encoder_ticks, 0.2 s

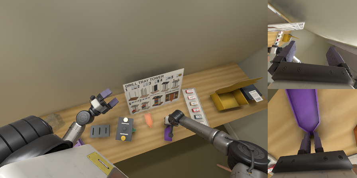R joints 65 22 -126 81 -105 51 -136, 409 -155 22, -14 -7 -99, -45 89 0, 14. L joints -44 2 9 139 90 -20 25, 293 236 317, 96 -26 4, 3 27 96, 94. Torso joints 682. Base. Camera 208 33 866, 32 22 -92, 56 -83 0
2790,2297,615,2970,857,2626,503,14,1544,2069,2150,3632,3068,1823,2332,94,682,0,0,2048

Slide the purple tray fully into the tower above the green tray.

2808,2329,635,3061,832,2649,690,0,1543,2069,2150,3632,3069,1822,2332,94,682,0,0,2048
